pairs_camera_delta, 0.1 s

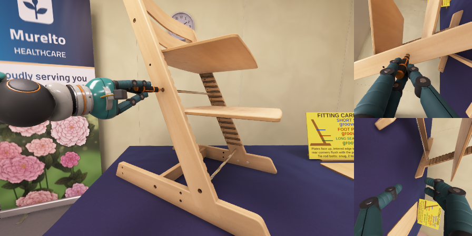R 422 110 263, -17 38 91, -11 -92 37, 46, tips 0 -32 145, 12 31 147, -12 32 146. L -98 -60 410, 57 -16 81, 8 99 14, 0, tips 0 -6 151, 12 -33 158, -12 -11 156. Base. Head 5 7. Camera 364, 0 -99 -13

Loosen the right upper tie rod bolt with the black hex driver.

R: position x=+0 y=+1 z=+1 rotation rx=+0.0 ry=+0.0 rz=+0.0 grip=+1 thumb thumb_x=+0 thumb_y=+0 thumb_z=+0 index index_x=+0 index_y=+0 index_z=+0 middle middle_x=+0 middle_y=+0 middle_z=+0 | L: position x=+4 y=-1 z=+2 rotation rx=-1.0 ry=+0.7 rz=-1.9 thumb thumb_x=+0 thumb_y=-40 thumb_z=-29 index index_x=+0 index_y=+64 index_z=-22 middle middle_x=+0 middle_y=+15 middle_z=-4 | base forward=+0 left=+0 turn_left=+0.0 | head pan=-0.1 tilt=+0.0
